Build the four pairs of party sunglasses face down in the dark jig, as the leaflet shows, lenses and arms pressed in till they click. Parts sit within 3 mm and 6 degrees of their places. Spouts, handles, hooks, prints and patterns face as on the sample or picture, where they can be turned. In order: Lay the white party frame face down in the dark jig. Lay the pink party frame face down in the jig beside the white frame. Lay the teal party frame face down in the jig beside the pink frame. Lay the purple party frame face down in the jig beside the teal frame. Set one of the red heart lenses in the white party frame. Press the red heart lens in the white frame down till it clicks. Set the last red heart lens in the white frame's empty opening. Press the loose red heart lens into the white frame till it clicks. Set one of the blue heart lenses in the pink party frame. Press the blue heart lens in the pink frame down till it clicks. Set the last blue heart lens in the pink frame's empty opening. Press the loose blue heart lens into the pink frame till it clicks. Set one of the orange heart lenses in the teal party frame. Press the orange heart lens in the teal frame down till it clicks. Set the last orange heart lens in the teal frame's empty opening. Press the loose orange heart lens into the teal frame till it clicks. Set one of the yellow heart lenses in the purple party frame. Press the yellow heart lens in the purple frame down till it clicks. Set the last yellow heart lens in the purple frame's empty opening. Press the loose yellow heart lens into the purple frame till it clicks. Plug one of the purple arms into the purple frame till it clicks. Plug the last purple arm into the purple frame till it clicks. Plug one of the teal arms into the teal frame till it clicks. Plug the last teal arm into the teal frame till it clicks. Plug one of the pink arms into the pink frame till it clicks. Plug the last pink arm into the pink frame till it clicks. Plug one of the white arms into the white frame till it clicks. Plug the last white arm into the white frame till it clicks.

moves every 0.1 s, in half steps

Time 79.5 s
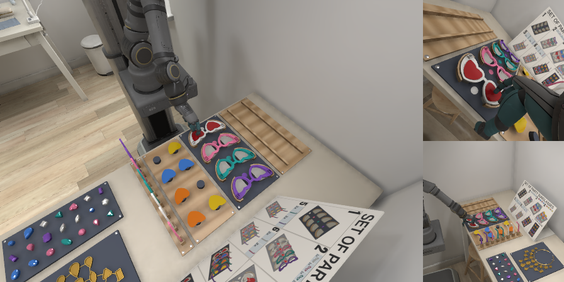C555 R481644372493599509559511420045t513499602i513576602m505536562e450541440

hold
Ri500507502
R495518505
R493506505i500509501
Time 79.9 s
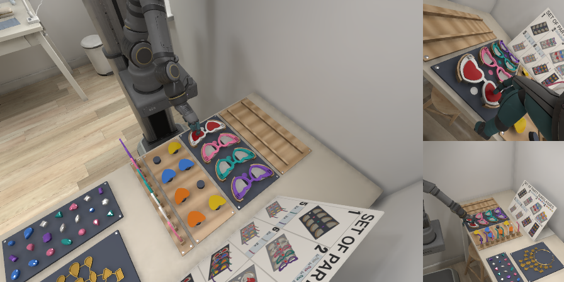C555 R481644372494599509559511420044t513499602i513576603m505536562e449540440

R493490503t500501498i500503497
R492486480507502506500t500506493i500495490
R490484451502502502500t500512489i500490488
R486486413497502497500t500510493i500493495e506498434
